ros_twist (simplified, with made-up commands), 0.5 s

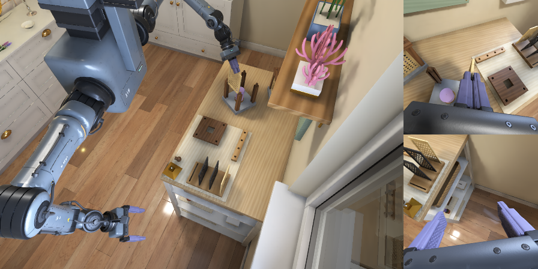R 212 -456 1062, 58 24 -77, 37 -93 -1, 94. L 451 414 1110, 51 -52 -68, -72 -70 0, 4. Base. Camera 507 -608 2045, -13 52 -84, 97 23 -2

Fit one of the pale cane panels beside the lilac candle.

right_twist: {linear: {x: 0.000, y: 0.000, z: 0.000}, angular: {x: 0.00, y: 0.00, z: 0.00}}
right_gripper: {position: 0.094}
left_twist: {linear: {x: 0.000, y: 0.000, z: -0.161}, angular: {x: 0.00, y: 0.00, z: 0.00}}
left_gripper: {position: 0.000}
cmd_vel: {linear: {x: 0.000, y: 0.000}, angular: {z: 0.000}}
